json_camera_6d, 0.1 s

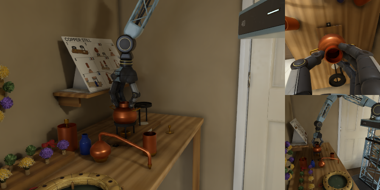R -83 37 1146, -4 97 23, -81 -17 56, 52, tips 0 -35 175, 30 26 177, 0 40 179, -30 25 177. Camera 1227, -2 -98 -18
{"arm": {"position": [-0.083, 0.037, 1.146], "rotation": [-0.583, 0.169, -0.794, -0.811, -0.166, 0.561], "gripper": 0.052, "thumb": [0.000, -0.035, 0.175], "index": [0.030, 0.026, 0.177], "middle": [0.000, 0.040, 0.179], "ring": [-0.030, 0.025, 0.177]}}

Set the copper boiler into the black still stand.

{"arm": {"position": [-0.083, 0.036, 1.146], "rotation": [-0.584, 0.168, -0.794, -0.811, -0.166, 0.561], "gripper": 0.056, "thumb": [0.000, -0.037, 0.175], "index": [0.030, 0.028, 0.177], "middle": [0.000, 0.043, 0.179], "ring": [-0.030, 0.027, 0.177]}}
